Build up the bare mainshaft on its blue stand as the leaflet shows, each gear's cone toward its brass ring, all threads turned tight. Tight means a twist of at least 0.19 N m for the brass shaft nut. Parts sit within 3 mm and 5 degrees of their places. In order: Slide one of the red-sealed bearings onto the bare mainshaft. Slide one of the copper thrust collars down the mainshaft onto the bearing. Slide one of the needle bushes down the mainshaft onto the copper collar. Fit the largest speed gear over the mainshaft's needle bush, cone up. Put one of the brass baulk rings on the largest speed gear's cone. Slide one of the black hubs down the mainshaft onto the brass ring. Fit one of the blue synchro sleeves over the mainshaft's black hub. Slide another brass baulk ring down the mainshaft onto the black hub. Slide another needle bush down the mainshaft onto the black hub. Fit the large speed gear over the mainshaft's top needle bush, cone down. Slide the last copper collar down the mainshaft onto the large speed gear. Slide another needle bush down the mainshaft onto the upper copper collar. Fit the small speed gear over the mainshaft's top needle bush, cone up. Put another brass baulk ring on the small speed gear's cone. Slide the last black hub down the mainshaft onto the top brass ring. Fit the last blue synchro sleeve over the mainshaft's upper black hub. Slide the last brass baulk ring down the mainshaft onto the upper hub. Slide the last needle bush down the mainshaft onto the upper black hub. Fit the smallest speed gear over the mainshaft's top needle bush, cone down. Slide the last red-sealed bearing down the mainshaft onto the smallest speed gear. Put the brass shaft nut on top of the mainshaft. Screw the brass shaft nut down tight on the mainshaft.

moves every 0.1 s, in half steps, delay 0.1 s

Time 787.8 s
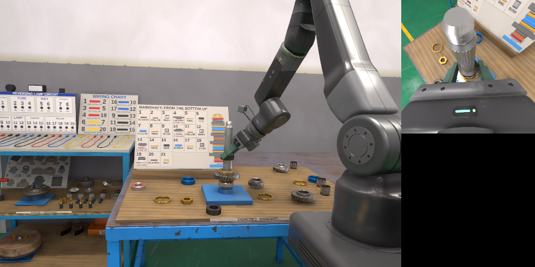C509 R524557501439570538552500585047e571429443

R503528496
R501514497
R501504497
hold
hold
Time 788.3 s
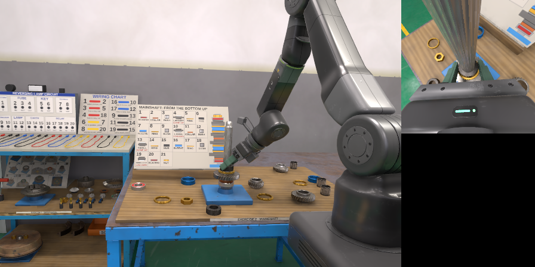C509 R525564501439570538552500585047e570434450

R502500499500500500514
hold
hold
hold
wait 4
R526488486
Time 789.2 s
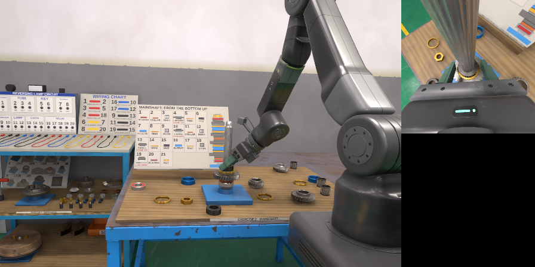C509 R525565501439570538552500585061e570434450

R556478477500502500512
R584474484500508500500
R601480498500514500500
R610490518500516500500
R609500534500518500500
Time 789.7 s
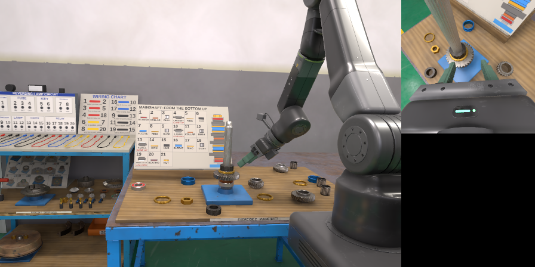C509 R544560499441570542558500581070e580429446

R605510550500520500500
R600516559500522500500
R596520564500522500500
R594520565500522500500
R594520568501522497500
